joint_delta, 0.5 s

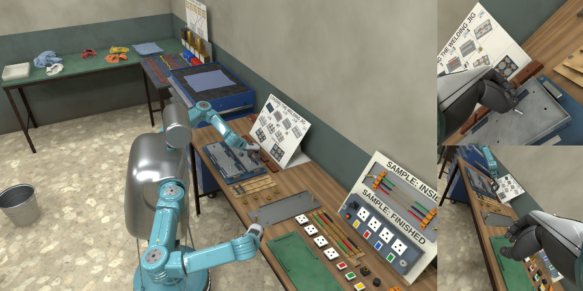R joints 100 106 -74 105 137 -72 -58, 391 -437 192, 15 21 -97, 55 79 26, 22, tips 15 29 124, 22 65 125, 4 65 125. L joints 104 54 -103 121 36 -78 93, 566 248 47, 17 5 -98, -95 -26 -17, 4, tips 15 -37 123, 21 -56 124, 4 -56 123. Torso joints 202. Base. Camera 173 -1203 1198, 10 81 -57, 99 -15 -4

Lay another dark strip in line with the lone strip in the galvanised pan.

R500501500501500500500501t500500500i500500500m500500500 L513504511489550514467529t500517502i500488502m501489503 B500500500
